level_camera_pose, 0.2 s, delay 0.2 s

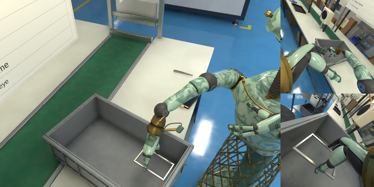R 44 797 486, 6 100 -4, -58 1 -82, 53, tips 12 -5 104, 13 83 105, 5 38 53. L 311 552 491, -56 36 75, 68 -33 66, 81, tips 13 10 103, 18 -89 104, 3 -89 105. Camera 908, 0 68 73, 100 0 0
R511699371506600496442501418053t500500500i500500500m500500500 L578638373444536575568467566081t500500500i500500500m500500500

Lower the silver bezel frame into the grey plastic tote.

R509711369506600496442500418038t502513502i500488502
